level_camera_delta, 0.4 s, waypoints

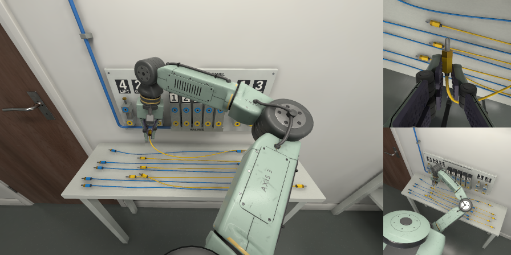R -163 368 428, -19 98 1, 96 19 19, 10. Base. Head 0 38. Camera 560, 0 61 79, 100 0 0

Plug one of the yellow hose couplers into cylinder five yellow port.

R516499539499521504490 B500500500
